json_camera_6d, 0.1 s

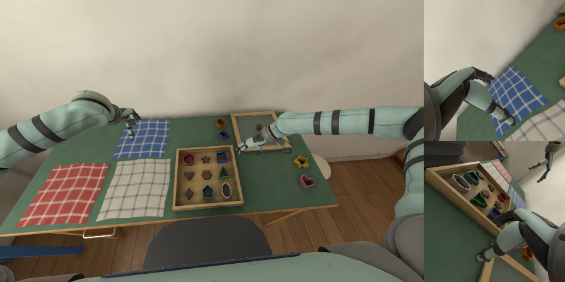R 162 52 638, -1 58 81, -100 -3 0, 72, tips 13 -3 105, 18 81 105, 3 82 106. L -294 -52 561, 0 59 81, 9 80 -59, 81, tips 13 10 103, 18 -89 104, 3 -90 105. Base. Head -5 50. Camera 1422, 1 -59 -81
{"right": {"position": [0.162, 0.052, 0.638], "rotation": [-0.026, 0.811, -0.584, -1.000, -0.029, 0.005], "gripper": 0.072, "thumb": [0.013, -0.003, 0.105], "index": [0.018, 0.081, 0.105], "middle": [0.003, 0.082, 0.106]}, "left": {"position": [-0.294, -0.052, 0.561], "rotation": [0.996, -0.070, 0.054, 0.088, 0.803, -0.590], "gripper": 0.081, "thumb": [0.013, 0.010, 0.103], "index": [0.018, -0.089, 0.104], "middle": [0.003, -0.090, 0.105]}, "base": [0.000, 0.000, 0.000], "head": [-0.088, 0.872]}

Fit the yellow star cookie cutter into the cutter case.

{"right": {"position": [0.203, 0.055, 0.638], "rotation": [-0.069, 0.804, -0.591, -0.998, -0.060, 0.035], "gripper": 0.072, "thumb": [0.013, -0.003, 0.105], "index": [0.018, 0.081, 0.105], "middle": [0.003, 0.082, 0.106]}, "left": {"position": [-0.294, -0.052, 0.561], "rotation": [0.996, -0.069, 0.055, 0.088, 0.803, -0.590], "gripper": 0.081, "thumb": [0.013, 0.010, 0.103], "index": [0.018, -0.089, 0.104], "middle": [0.003, -0.090, 0.105]}, "base": [0.000, 0.000, 0.000], "head": [-0.088, 0.871]}
